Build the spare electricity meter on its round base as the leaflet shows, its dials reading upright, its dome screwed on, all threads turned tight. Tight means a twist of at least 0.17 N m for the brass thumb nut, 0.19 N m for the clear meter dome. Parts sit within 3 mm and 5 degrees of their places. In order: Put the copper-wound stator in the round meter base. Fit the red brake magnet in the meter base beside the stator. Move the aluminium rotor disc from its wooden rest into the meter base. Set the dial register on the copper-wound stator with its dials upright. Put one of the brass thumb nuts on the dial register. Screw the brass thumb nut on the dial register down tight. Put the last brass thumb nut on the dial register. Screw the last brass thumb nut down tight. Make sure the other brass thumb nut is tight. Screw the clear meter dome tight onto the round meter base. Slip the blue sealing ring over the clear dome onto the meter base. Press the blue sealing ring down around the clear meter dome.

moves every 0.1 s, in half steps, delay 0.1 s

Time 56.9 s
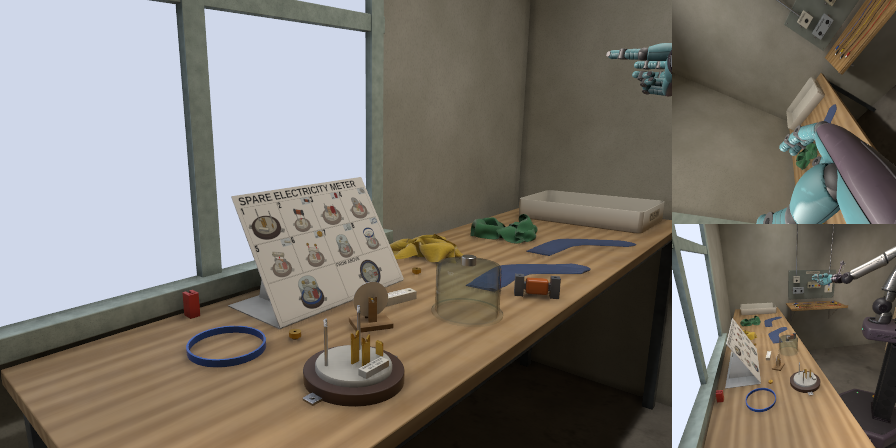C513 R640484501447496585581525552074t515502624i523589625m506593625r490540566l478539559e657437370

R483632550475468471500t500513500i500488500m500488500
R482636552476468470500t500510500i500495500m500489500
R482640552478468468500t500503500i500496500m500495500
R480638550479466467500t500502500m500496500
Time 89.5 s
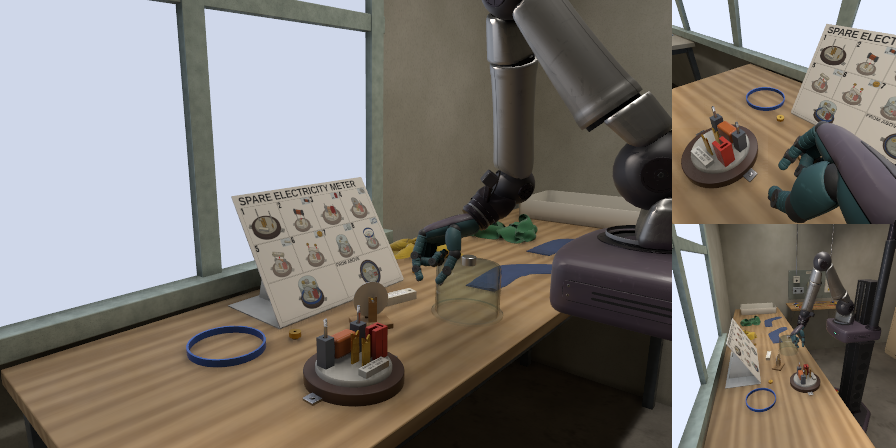C513 R542576476469585457415495552004t515533623i516561624m507543574r490540566l479540559e570454456

R436502566498568496500t500496502i499504502m500500501r500500501l500500501e486496454
R436502566498568496500t501510497i501491497m500500499r500500499l500500499e478500450
R436502563498568496500t499493502i499506502m500500501r500500501l500500501
R437502562498566496500
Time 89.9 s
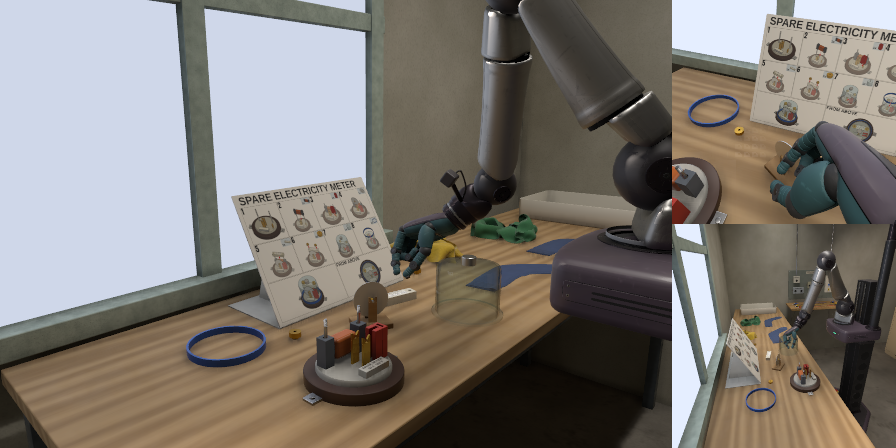C513 R530577488458586470440498580000t516538622i516556623m506543574r490540565l479539559e568454449

R441506557498562496500t499492502
R453514544500550497500
R467520529499536499500
R482518516
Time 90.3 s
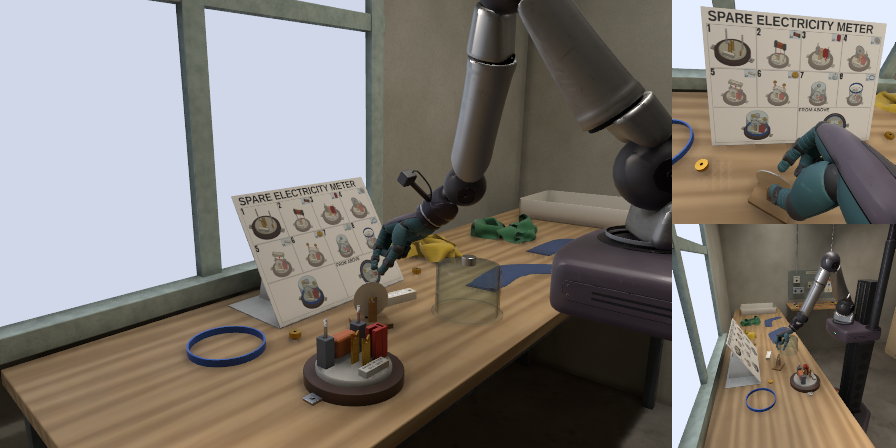C513 R521578497452586484468500595008t515531624i515563625m506543575r490540566l478539560e562457442

hold
hold
hold
hold
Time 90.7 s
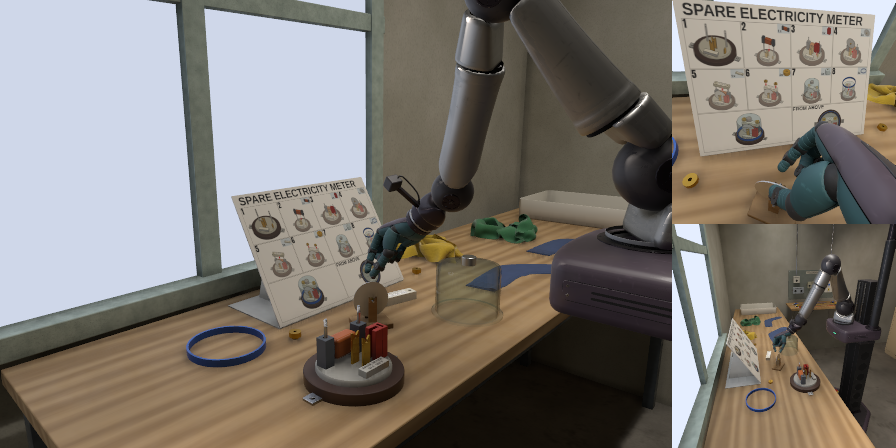C513 R519580499452587487474500597008t515531624i515563625m506543575r490540566l478539560e560458441

R504516501503502500500
R504534501t500505500i500495500
R504548501
R503548500t500505500i500495500e456546503
R503534500t500504500i501495500e469534501
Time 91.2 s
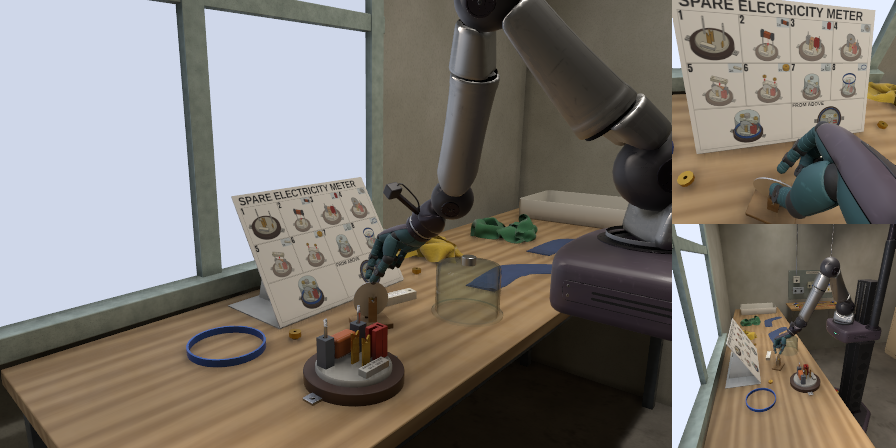C513 R519585499452587488475499597002t515535624i516559626m506543575r490540566l478539560e554464442

Rt500504500i501495500e482520499
Rt500504500i501495500
Rt500504500i500495500
Rt500504500
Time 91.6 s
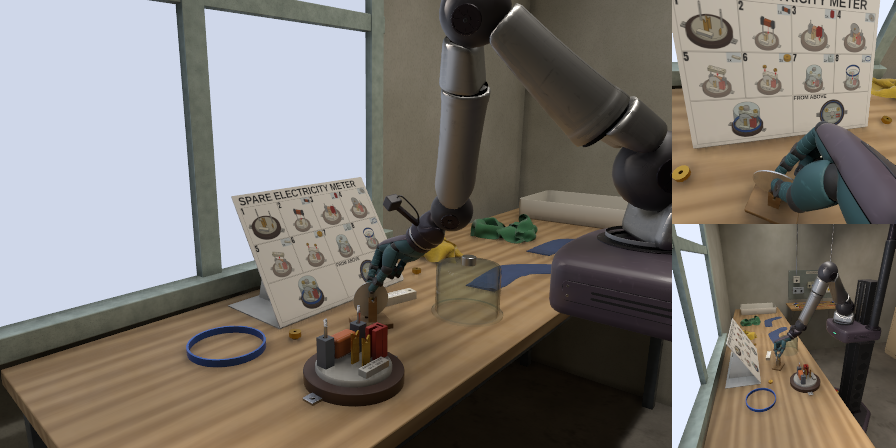C513 R519589499452587488475499597000t515539624i517554626m506543575r490540566l478539560e552466442

Rt501504498i501495498m500500499r500500499
Rt502514495i503485494m500500497r500500497l501500498
Rt502522490i504477489
Rt502524489i504476488m500500497r500500497l501500497
